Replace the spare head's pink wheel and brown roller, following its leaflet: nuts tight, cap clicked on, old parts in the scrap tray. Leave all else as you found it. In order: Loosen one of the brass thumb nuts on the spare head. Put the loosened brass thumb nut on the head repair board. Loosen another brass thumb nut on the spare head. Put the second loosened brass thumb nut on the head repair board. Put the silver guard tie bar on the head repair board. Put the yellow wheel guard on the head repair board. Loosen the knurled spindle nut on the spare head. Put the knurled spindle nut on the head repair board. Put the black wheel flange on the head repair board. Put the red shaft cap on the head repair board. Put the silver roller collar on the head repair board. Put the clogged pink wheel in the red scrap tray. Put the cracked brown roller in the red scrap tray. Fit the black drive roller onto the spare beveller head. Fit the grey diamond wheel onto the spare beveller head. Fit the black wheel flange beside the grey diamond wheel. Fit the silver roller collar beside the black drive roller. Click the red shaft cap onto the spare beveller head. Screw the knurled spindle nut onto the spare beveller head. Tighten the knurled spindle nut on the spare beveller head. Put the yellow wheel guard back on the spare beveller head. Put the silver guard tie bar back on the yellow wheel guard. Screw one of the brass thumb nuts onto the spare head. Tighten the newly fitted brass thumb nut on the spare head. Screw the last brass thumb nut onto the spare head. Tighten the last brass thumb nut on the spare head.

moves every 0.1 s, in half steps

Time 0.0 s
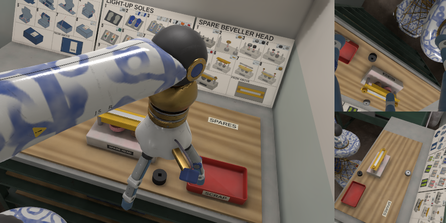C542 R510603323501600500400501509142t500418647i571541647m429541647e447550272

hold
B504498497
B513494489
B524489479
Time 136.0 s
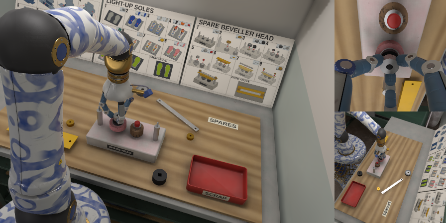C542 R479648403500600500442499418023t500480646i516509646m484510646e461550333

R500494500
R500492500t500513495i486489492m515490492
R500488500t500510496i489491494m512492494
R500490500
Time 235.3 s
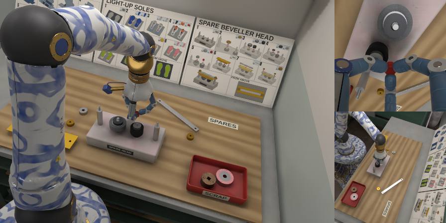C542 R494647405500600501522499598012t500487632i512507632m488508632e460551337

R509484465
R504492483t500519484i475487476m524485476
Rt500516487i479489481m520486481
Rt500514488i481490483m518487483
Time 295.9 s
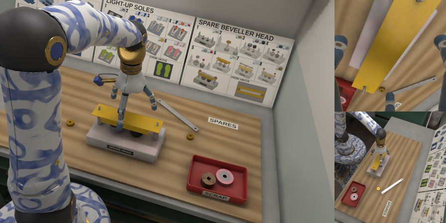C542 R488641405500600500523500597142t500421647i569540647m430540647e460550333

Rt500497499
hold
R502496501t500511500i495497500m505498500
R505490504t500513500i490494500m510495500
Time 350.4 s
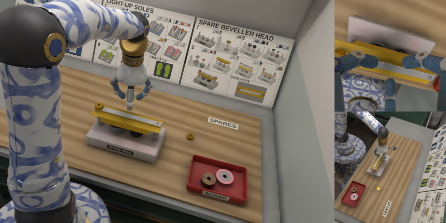C542 R490637409499600500593501464039t500472633i524514633m476514632e459550337

R584510504501400498500
R583512505501402498500
R583514505501402498500
R580520505501402498500
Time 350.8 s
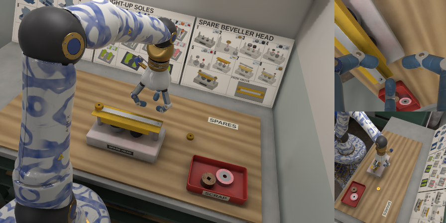C542 R508639410499600500594501534039t500472633i524514633m476514632e465553345

R580524505501402498500
R578528504501402498500
R577532503501402498500
R574538503501404498500
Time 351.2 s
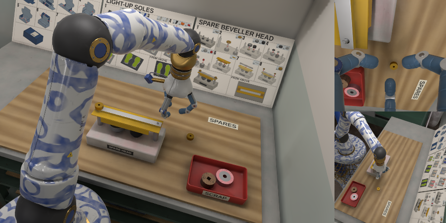C542 R524645411499600500549501587039t500472633i524514633m476514632e474558352

R571544503501404498500
R566554504501406498500
R558560503501416498500
R543564502501438498500
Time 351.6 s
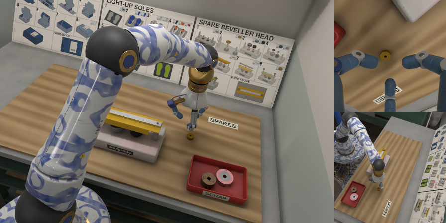C542 R537655411499600499491501600039t500472633i524514633m476514632e486565357

R528562501501460498500
R516550500501478498500
R507536501
R500518500501498498500
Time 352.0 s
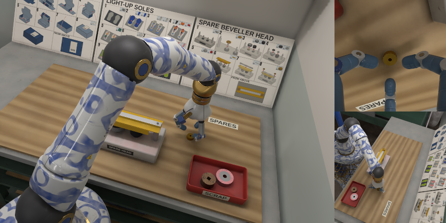C542 R543667412499600500465500594039t500472633i524514633m476514632e491569360

hold
hold
R500500500
R500502500
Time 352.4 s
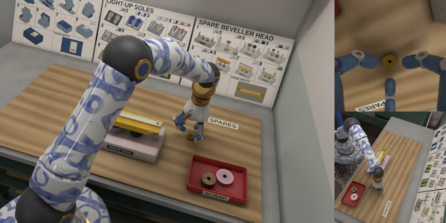C542 R543668412500600500465500594039t500472633i524514633m476514632e491569360

R502512501
R502522501498500499500
R502526501
R500524500
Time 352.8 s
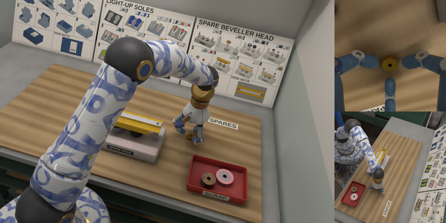C542 R543672412500600499465501594039t500472633i524514633m476514632e492571362

R500520500
R500518500
hold
hold
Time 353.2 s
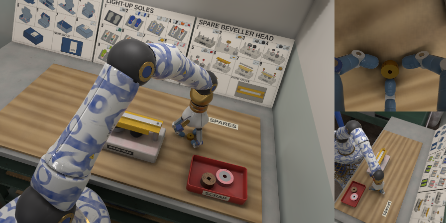C542 R543676412500600499465501594039t500472633i524514633m476514632e492572363

hold
Rt500506500i496497500m504498500
hold
Rt500505500i496498500m504498500
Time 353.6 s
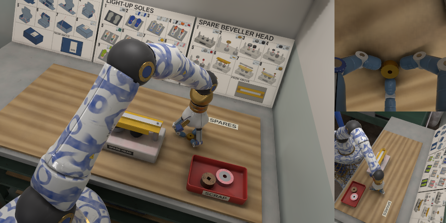C542 R543676412500600499465501594031t500477633i521512633m479512632e492572363

Rt500503500i496498500m504498500
Rt500503500i496498500m504498500
Ri496498500m504498500
Rt500500499i499499499m501499499
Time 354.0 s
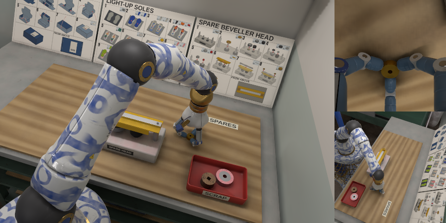C542 R543676412500600499465501594024t500480633i517510633m483510633e492572363

Rt500503497i495497496m506497496
Rt500504497i494496496m507496496
hold
Rt500504498i493497496m506496496
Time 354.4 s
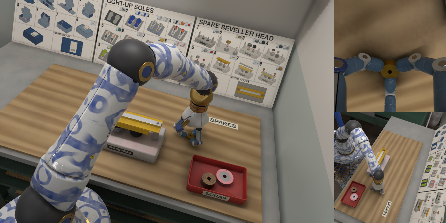C542 R543676412500600499465501594021t500481631i516508631m485509631e492572363

Rt500505497i491496495m508495495
Rt500506496m509495494
Ri491495494
Rt500506497
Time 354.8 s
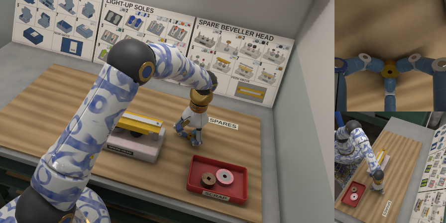C542 R543676412500600499465501594020t500481631i515509631m485508631e492572363

R500492500i490495494m510495494
R498476499500498500500t500507496
R491456495500484500500i489494493m510495493
R481442491500462500500
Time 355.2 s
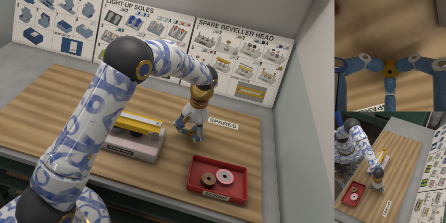C542 R542671412501600500460501592020t500481631i515509631m485509631e491570361

R471438485500436500500
R463438481500414500500t500508495i488494492m511494492
R457442479499402502500t500509495i487493491m513493491
R453444478499398502500
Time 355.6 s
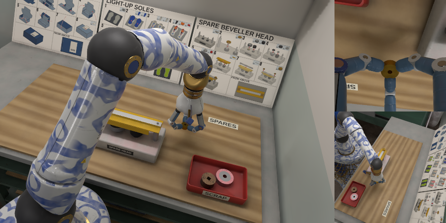C542 R534657408501600500412501547020t500481631i515509631m485509631e487562351

R450448475499398502500
R448450474499398502500
R448452474500398500500
R447454476499400502500
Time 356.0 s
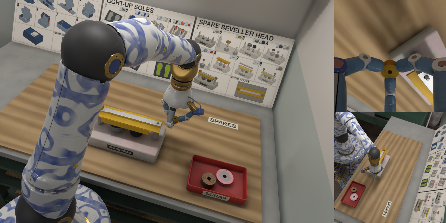C542 R523646402501600501403501475020t500481631i516509631m485509631e480555340

R447456476499408502500
R450458475499424502500
R456464478499446502500t500508495i488493492m512494492
R465474483500470500500
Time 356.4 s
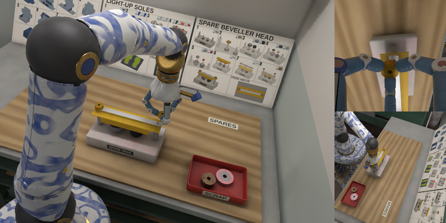C542 R514639397501600501425501434020t500481631i516509631m485509631e472550331

R478484489
R488492495499498502500
hold
R502500501
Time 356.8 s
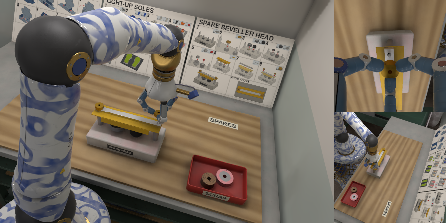C542 R510637396500600500429501430020t500481631i516508631m485509631e470550329

hold
R500506500
R502516501
R503526503
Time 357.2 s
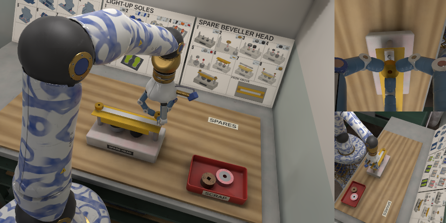C542 R511639396500600500428500430020t500481631i516508631m485509631e470550330

R504530501
R503526500
R500518500
R500512500
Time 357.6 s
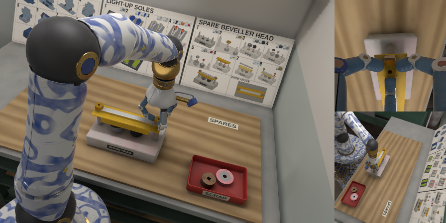C542 R511644396500600500428500430020t500481631i516508631m485509631e472550331

R500510500
R500508500
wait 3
Ri487492491m512493491
R502504501499508502500
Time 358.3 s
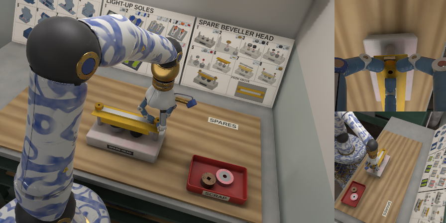C542 R511645396500600500428500430020t500482631i516509631m485509631e472550332

R502504501499526502500
R502504501500554500500
R502504501500586500500
R500504500500608500500m513493491
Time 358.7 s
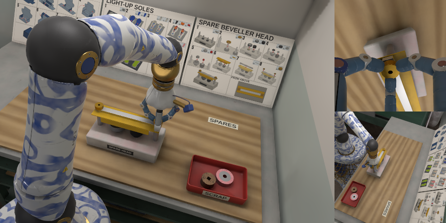C542 R511645396500600500412500452020t500482631i516509631m485509631e472550332

R501502498500618500500
R500502500500620500500
R500502500500622500500
R501502498502624501500
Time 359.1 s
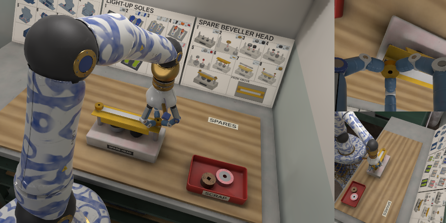C542 R511645396501600500410501544020t500481631i516508631m485509631e471550333

R500502500502622501500
R500502500499622502500
R500502500499622502500
R500502500500622500500
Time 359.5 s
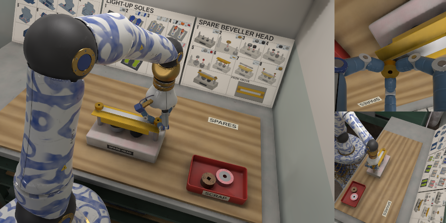C542 R511645396500600500467500594020t500481631i516508631m485509631e470551333

R498502499500622500500
R498502499500622500500i486493490m513493491
R499502502500622500500
R499500502500622500500
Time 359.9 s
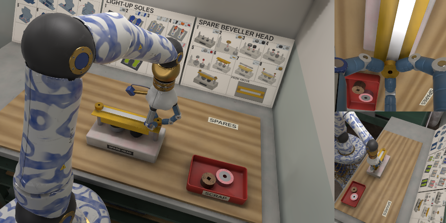C542 R511645396500600500552500586020t500481631i516508631m485509631e469551334

R499500502500622500500
R499500502500622500500
R499500502500622500500
R499500502500622500500
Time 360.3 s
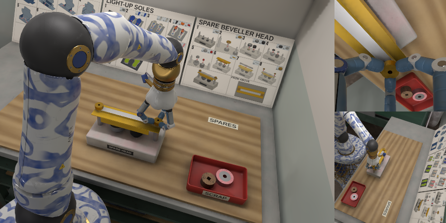C542 R511645396500600499600500503020t500481631i516508631m485509631e469551335

R499500502500620500500
R500500503500620500500
R500500503500620500500
R500500503500620500500
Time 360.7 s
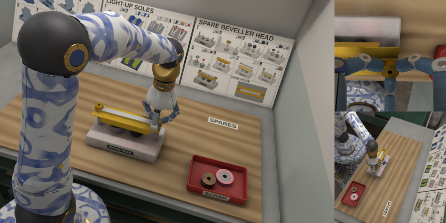C542 R511645396499600500567500425020t500481631i515509631m485509631e468551335

R500500503500618500500
R500500503498600499500
R500500503498572499500
R502496501500542500500
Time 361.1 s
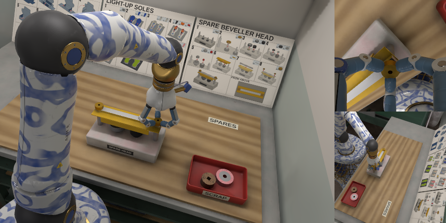C542 R511645396500600500502500400020t500481631i516509631m485509631e467551336

R502492501500518500500
hold
R502492501t500507497i487493491m512493491
Rt500506497i488493491
Ri489494492m511494492
Rt500505497i490495493m510495493
R502494501t500502499i495497497m505497497
R502498501t500501500i499500500m501500500
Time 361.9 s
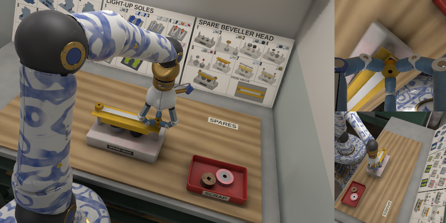C542 R511645396500600500494500400020t500481632i516509632m485509632e467551335

R502500501500490500500t500499500i501500500m499500500
R502500501500474500500t500498500i501501500m499501500
R502500501500446500500t500497499i502501499m498501499
R500500500500414500500t500497499i502501499m498501499
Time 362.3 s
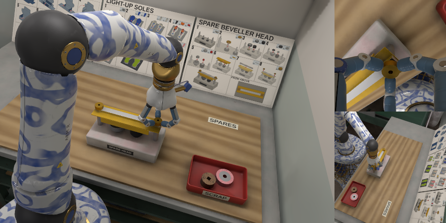C542 R511645396500600500507500400024t500480632i517510632m483510633e467551335

R500500500500392500500t500496500i505502500m496503499
R500500500500382500500t500496501m496502500
R500500500500380500500m497502501
R500500500500380500500i501501501
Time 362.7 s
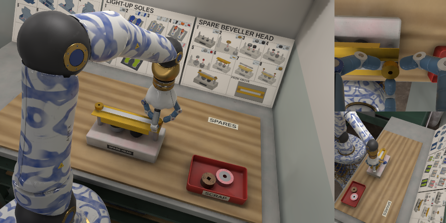C542 R511645396500600500582500443034t500475632i522512632m479512632e468551335

R501500498500380500500
R501500498500380500500
R500498500500378500500
R500498500500378500500
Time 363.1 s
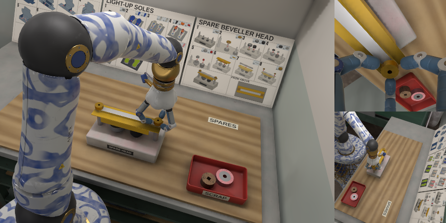C542 R511645396501600500599499516035t500474632i522513633m478513632e468550334

R500500500500380500500
R500500500499380502500
R500500500500380500500
R500500500500380500500
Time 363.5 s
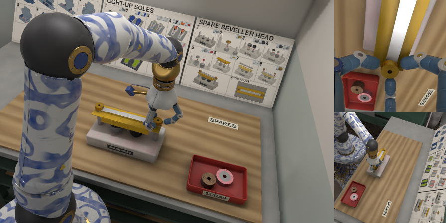C542 R511645396500600500550500587035t500474632i522513633m478513632e469550334

R500500500500380500500
R500500500500380500500
R500500500500380500500
R500498500500380500500
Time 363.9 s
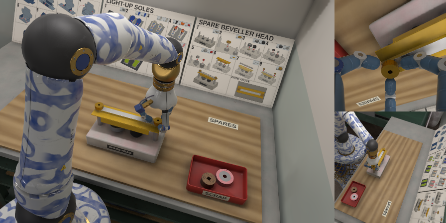C542 R511645396500600500465500594035t500474632i522513633m478513632e470550333

R500498500500380500500
R500500500500380500500
R500500500500380500500
R500500500500380500500
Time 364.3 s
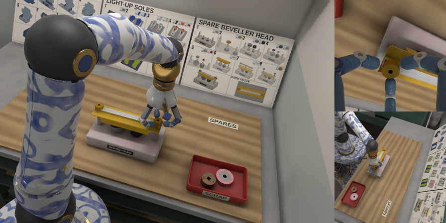C542 R511645396500600500403500523035t500474632i522513633m478513632e471550333

R500500500500380500500
R500500500501384498500
R500500500501402498500t500506500i496497500m504497500
R498498499500428500500
